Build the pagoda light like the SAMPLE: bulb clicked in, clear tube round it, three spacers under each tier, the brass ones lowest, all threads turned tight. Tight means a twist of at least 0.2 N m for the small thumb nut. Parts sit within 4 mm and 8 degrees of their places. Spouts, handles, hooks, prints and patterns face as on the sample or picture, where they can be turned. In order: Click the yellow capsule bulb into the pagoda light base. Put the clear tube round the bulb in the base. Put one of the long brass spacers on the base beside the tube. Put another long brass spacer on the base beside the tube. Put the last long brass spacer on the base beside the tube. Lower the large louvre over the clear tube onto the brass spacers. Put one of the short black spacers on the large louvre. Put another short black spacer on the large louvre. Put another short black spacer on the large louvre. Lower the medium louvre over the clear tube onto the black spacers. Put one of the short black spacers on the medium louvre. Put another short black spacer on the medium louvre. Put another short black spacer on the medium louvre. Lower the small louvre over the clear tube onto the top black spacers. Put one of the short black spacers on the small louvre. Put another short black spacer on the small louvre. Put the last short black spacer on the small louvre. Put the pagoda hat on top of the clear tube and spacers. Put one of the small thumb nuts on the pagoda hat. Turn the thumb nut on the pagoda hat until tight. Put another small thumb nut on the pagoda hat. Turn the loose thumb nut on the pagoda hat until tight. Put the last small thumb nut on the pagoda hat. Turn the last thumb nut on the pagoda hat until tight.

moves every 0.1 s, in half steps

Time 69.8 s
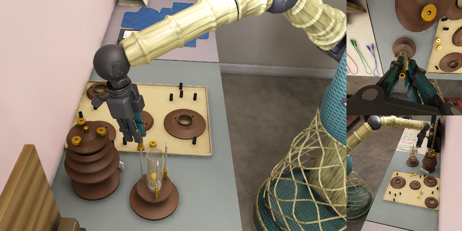C544 R480669408520598494532500595014e574587463

R502506500
R502504500
hold
hold
R500514500
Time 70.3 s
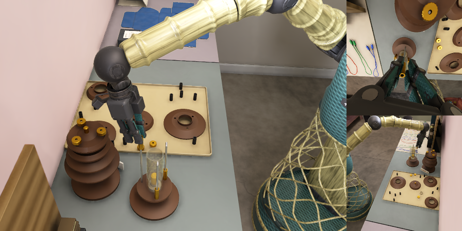C544 R480669408520598494532500595014e574587463

R500536500
R500566500
R500590500
R500604500
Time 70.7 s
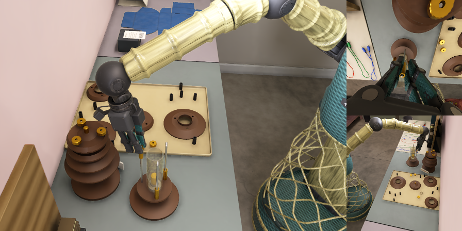C544 R480683408520598494532500595014e572591462

R500608500
R502608500
R502598500
R502574500
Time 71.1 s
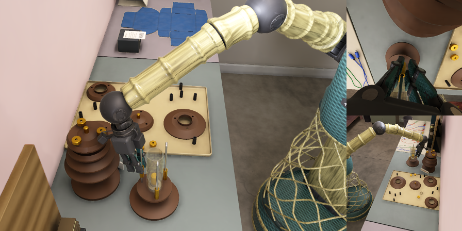C544 R480706408520598494532500595014e567601460

R502546500
R502518500
R502504500
hold
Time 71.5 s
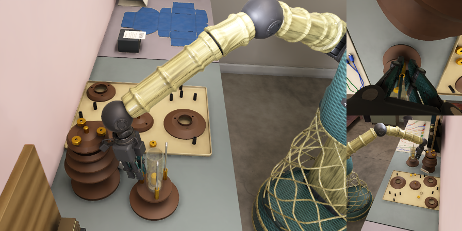C544 R480712408520598494532500595014e566604459

hold
R500500500
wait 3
R500500500500500500510
hold
hold
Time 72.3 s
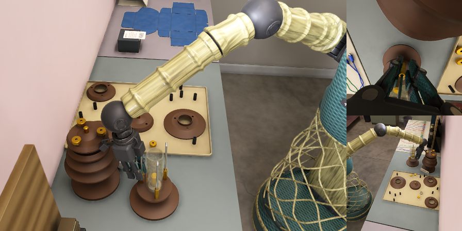C544 R480712408520598494532500595024e566604459

hold
hold
hold
R502484500
R502464500
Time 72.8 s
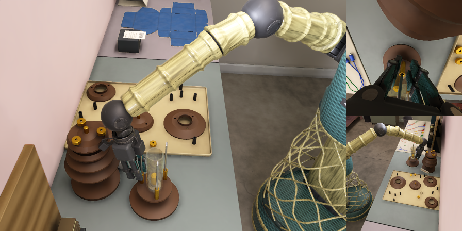C544 R480710408520598494532500595024e566603459

R502432500
R500408500
R500394500
R500388500
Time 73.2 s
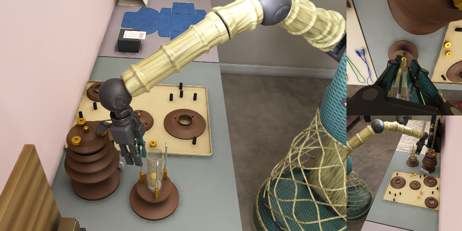C544 R480693408520598494532500595024e570595461

R500386498
R502388500
R506404509
R512422523502496500500
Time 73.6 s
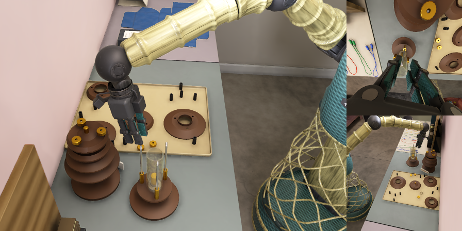C544 R481667409520598494531500595024e574586465

R527456552502484502500
R540488579501474504500
R548512592501468504500
R548522592501464504540
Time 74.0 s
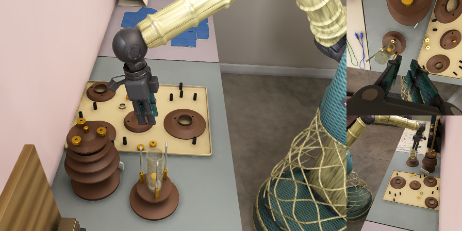C544 R490666426517598498512500599024e582571472

R545530586501460504540
R542530581501460504540e525456539
R539530576501462504535
R536530570501464504500
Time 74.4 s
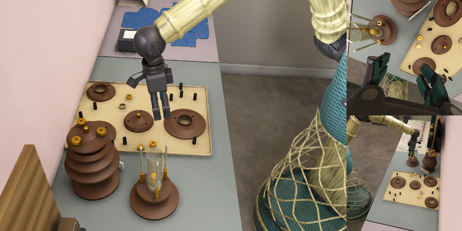C544 R499673443514599502482500598077e588560482

R534534567499462504500
R534534566499462504500
R534536566499464504500
R533536563499464504500
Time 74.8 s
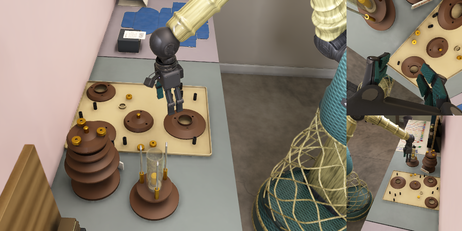C544 R506681458509599505455500589077e590554493

R533540561497462504500
R533542561497462504500
R531544563497464506500
R531548561497464506500
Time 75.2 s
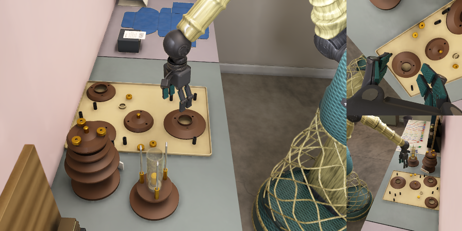C544 R513691472504600504431500573077e590551506

R533554561497464504500
R531560561497464504500
R531568561497462504500
R530576557498464502500
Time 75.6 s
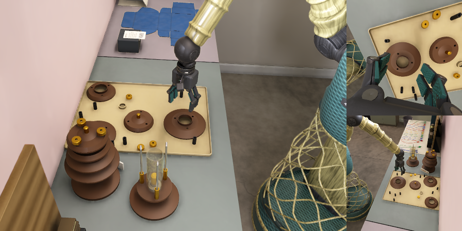C544 R520705485501600502414500551077e586552518

R526584548496466501500
R520588536496470501500
R512568523498482502500
R506544509
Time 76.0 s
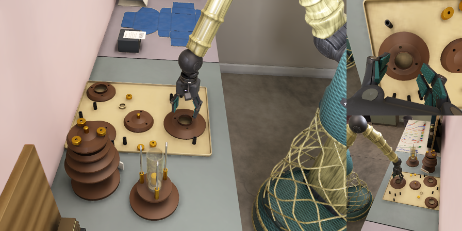C544 R523722492500600499406500534077e577560524

R504518501500498500500
R502506498
hold
R500500500
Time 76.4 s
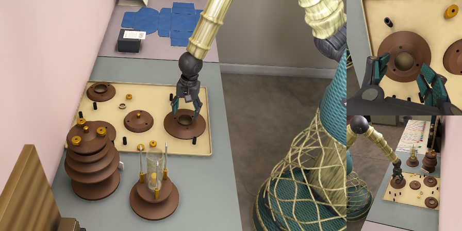C544 R524723492500600500406500534077e575561523

hold
hold
R500506500
R500516500
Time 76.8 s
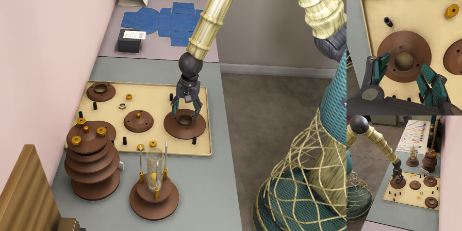C544 R524724492500600500406500534077e575562523

R500530500
R500538498
R502532498
R500518500502500502491
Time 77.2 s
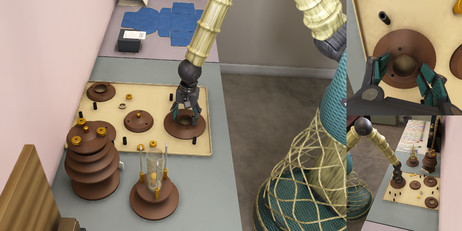C544 R524731492500600500406500534077e570566521

R500508500
R502502498500500500500
hold
R500500502
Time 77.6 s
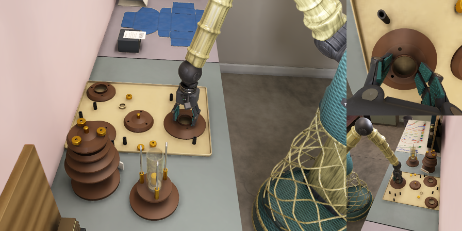C544 R524732492500600500406500534068e570567519

R500500500500500500483
hold
hold
hold
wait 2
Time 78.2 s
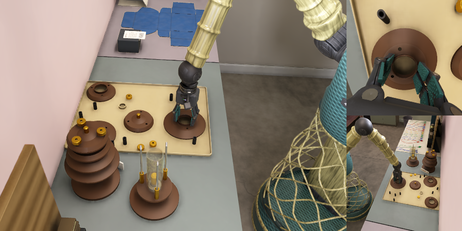C544 R524732492500600500406500534060e570567519

R500484500
R500464498
R499432494
R497406485
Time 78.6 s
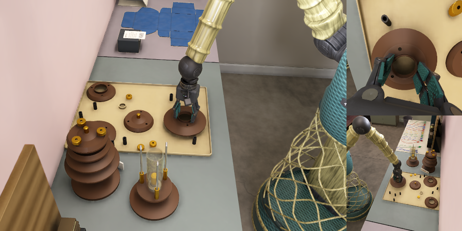C544 R523725491500600500406500534060e574562522

R493394472
R489398461
R483404450
R481408441
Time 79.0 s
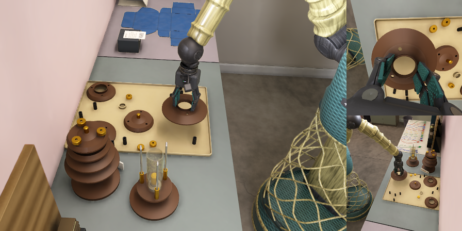C544 R521703483500600500406500534060e586552524

R480412433
R479418427
R476426422500498500500
R472430420
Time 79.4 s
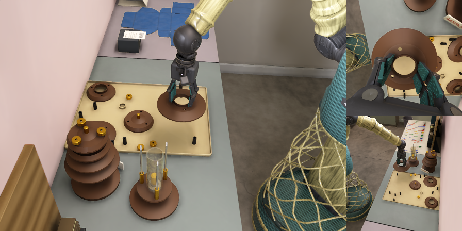C544 R516684468500600501406500533060e591548519

R473434416
R472438411
R472444409
R471448407
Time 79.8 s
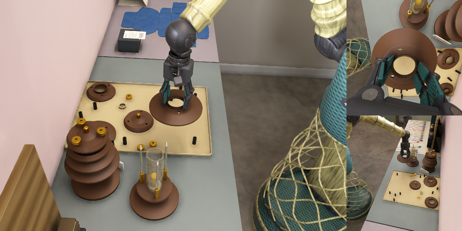C544 R510671449500600501406500533060e591549509

R469454405
R469458403
R470464401500498502500
R468472398
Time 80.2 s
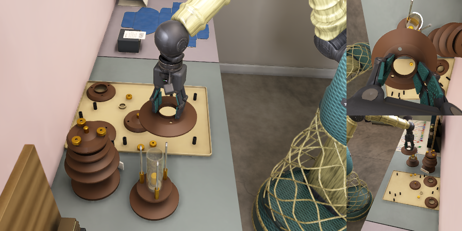C544 R503662428500600501406500533060e588555496

R467484396
R468500400
R473528416
R481552439
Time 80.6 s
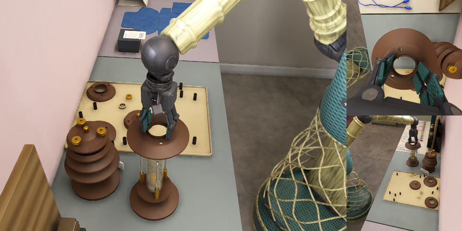C544 R496662407500600501405499532060e583566480

R490552468
R498536491
R502518502
hold
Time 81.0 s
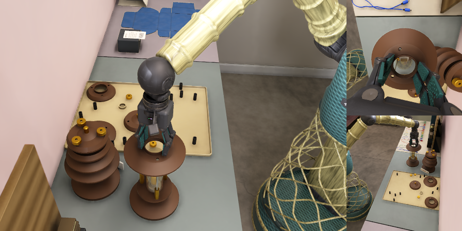C544 R495671403499600501405499533060e580571476

R500500502
hold
R502498500
hold
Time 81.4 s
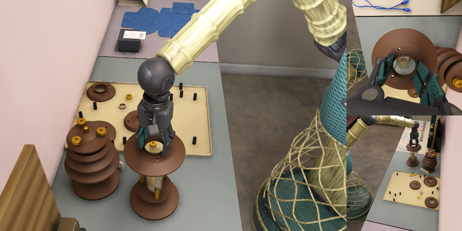C544 R495671403499600501405499533060e580571476

R502498500
R500502500
R500506500
R502506500
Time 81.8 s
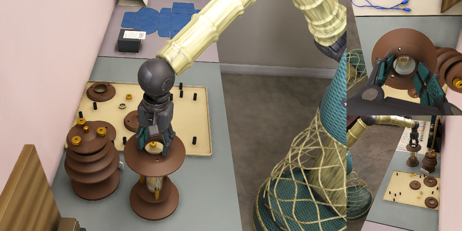C544 R495672403499600501405499533060e579571476

R502506500
R502504500
R500504500
R500506500
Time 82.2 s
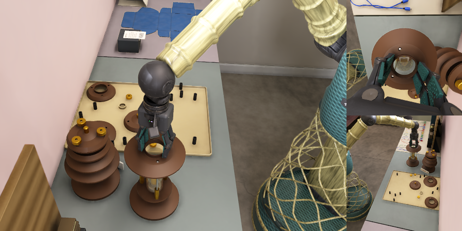C544 R495674403499600501405499533060e579572476

R500506500
hold
hold
hold
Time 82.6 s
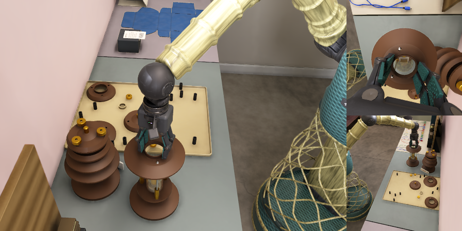C544 R495675403499600501405499533060e579572476

R502512500
R502530500502500500500
R502554500
R500572498
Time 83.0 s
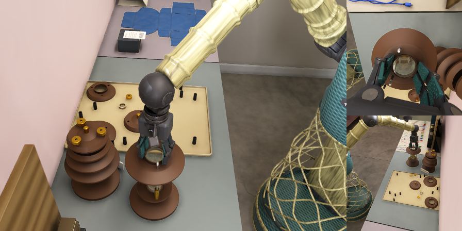C544 R495684403499600502405499532060e578574474

R500580500500500502500
R502576502
R502556500
R502536500
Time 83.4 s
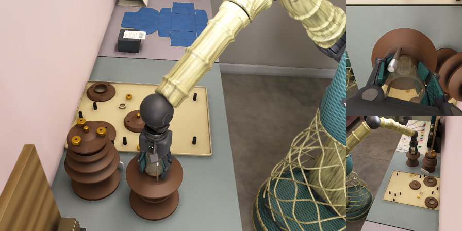C544 R495699403499600502405498532060e574581471

R502516500
R502504500
hold
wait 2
R500500500
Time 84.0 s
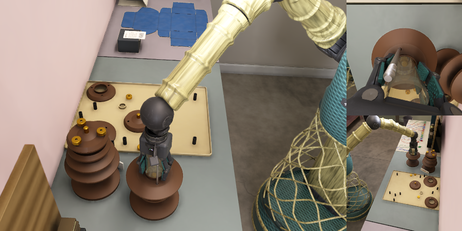C544 R495700403498600502405498532060e573582470

R500504500
R502508500
R502510500
R502508500
